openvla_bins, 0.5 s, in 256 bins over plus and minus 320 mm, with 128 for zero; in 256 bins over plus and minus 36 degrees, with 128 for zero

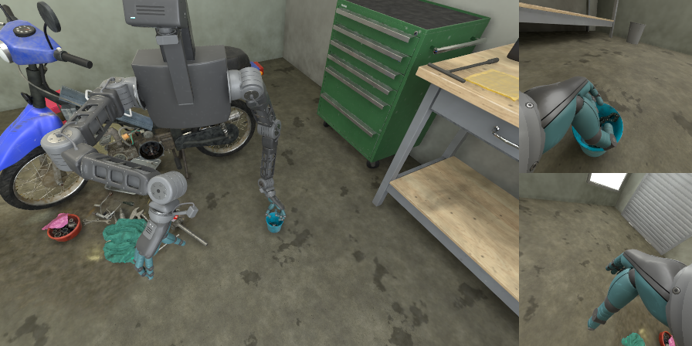R -262 238 727, 10 69 72, -63 61 -49, 96, tips 15 -12 123, 21 106 124, 4 106 125, -13 107 122. L 86 272 1506, -24 97 10, -94 -25 23, 27, tips 16 -18 107, 16 -76 108, 6 -44 74, -10 -40 67. Base. Camera 1370, 0 -70 -72

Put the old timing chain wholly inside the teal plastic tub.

128 128 128 128 128 128 255 128 128 128 128 128 128 128 128 128 128 128 128 127 128 120 134 189 139 85 128 128 128 128 128 128 128 128 128 128 128 128 128 128 128
